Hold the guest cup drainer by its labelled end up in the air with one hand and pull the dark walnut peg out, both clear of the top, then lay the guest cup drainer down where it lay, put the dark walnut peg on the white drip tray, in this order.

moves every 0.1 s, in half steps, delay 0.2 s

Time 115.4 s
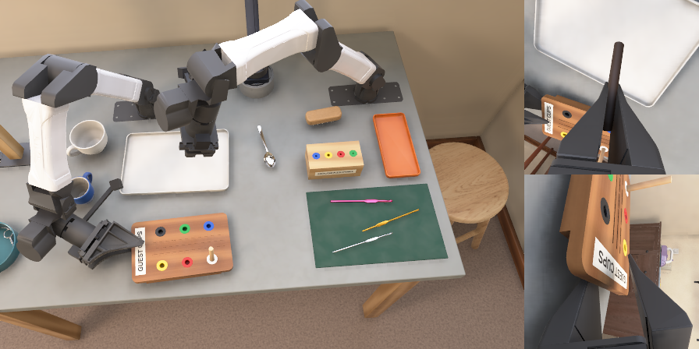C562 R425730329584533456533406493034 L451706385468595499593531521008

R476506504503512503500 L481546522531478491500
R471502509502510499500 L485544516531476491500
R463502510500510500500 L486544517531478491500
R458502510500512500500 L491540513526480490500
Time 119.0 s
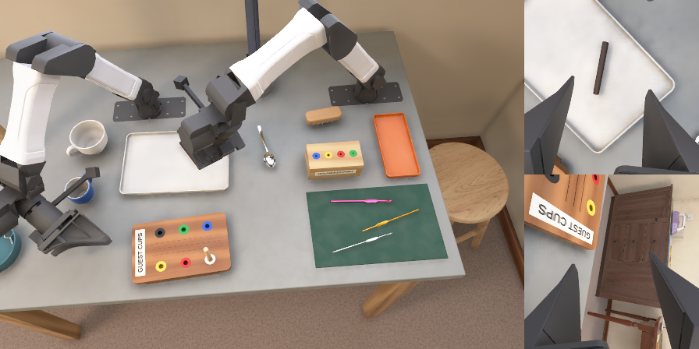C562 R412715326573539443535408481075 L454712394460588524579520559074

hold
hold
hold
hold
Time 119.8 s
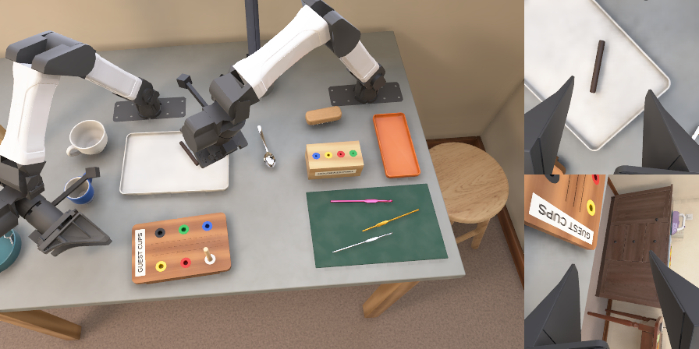C562 R412715326573539443535408481075 L455712395460588525579519559074

hold
hold
hold
hold
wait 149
done
